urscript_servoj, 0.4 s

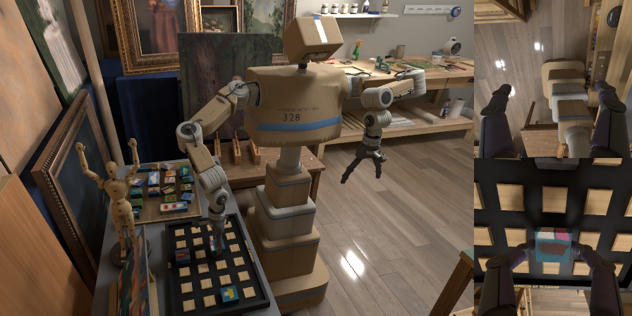R joints 64 54 -82 76 -72 -12 -72, 381 -445 791, 1 -1 -100, -100 0 -1, 46, tips 0 -31 146, 0 31 147. L joints 111 7 -101 88 -82 20 -100, 396 104 1023, 0 0 -100, 0 -100 0, 126, tips 0 75 146, 0 -74 147. Torso joints 534. Base. Camera 1184 -593 1648, -83 23 -50, 25 97 2
servoj([1.1096, 0.9491, -1.4281, 1.3274, -1.2549, -0.2129, -1.2484]) # right
rq_move(163) # right
set_thumb([0.000, -0.031, 0.146]) # right
set_index([0.000, 0.031, 0.147]) # right
servoj([1.9292, 0.1277, -1.7579, 1.5406, -1.4396, 0.3436, -1.7383]) # left
rq_move(0) # left
set_thumb([0.000, 0.075, 0.146]) # left
set_index([0.000, -0.074, 0.147]) # left
set_torso([0.534])
set_base([0.000, 0.000, 0.0000])

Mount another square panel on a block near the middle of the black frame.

servoj([1.0803, 0.9274, -1.4392, 1.2834, -1.2075, -0.2150, -1.2770]) # right
rq_move(193) # right
set_thumb([0.000, -0.022, 0.144]) # right
set_index([0.000, 0.018, 0.144]) # right
set_base([0.000, 0.000, -0.0007])
